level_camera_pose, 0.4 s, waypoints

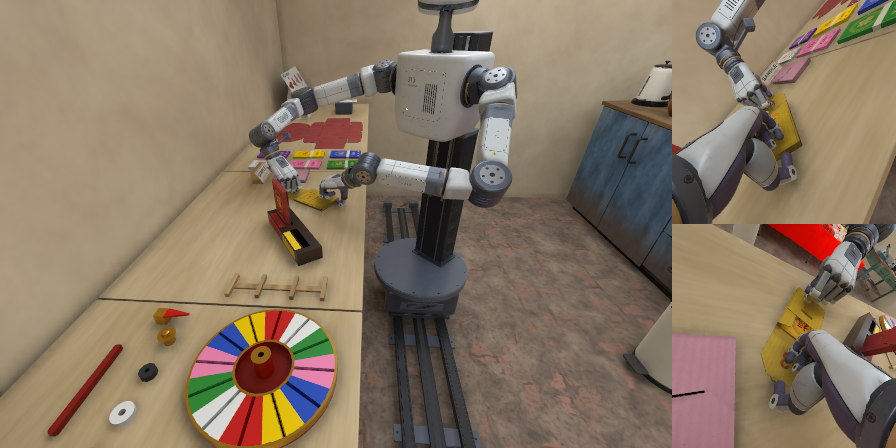R -193 527 1051, -8 99 6, 78 10 -62, 18, tips 17 22 108, 18 67 106, 6 43 74, -10 41 66, -21 39 60. L -32 520 950, -20 97 15, 76 25 -60, 12, tips 18 -28 106, 17 -66 107, 7 -44 75, -9 -40 66, -21 -39 59. Base. Camera 525, -2 54 84, 100 4 0
R452632513492599506578510438018t500500500i500500500m500500500r500500500l500500500 L492630487480597515576525440012t500500500i500500500m500500500r500500500l500500500 B500500500

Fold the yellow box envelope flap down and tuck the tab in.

R454633511502600499579498438018t499503498i499507505 L492632487481597515576524440014i499497505
